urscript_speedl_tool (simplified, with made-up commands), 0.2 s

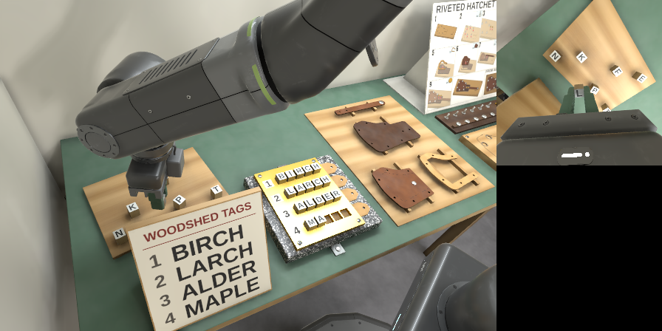R -108 468 338, 0 100 0, 3 0 100, 17. Base. Camera 554, 8 74 67, 99 -10 0

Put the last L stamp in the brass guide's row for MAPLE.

speedl(in_tool([-0.236, 0.174, -0.024, 0.00, 0.00, 0.91]), a=5)
rq_move(255)
set_base([0.000, 0.000, 0.00])
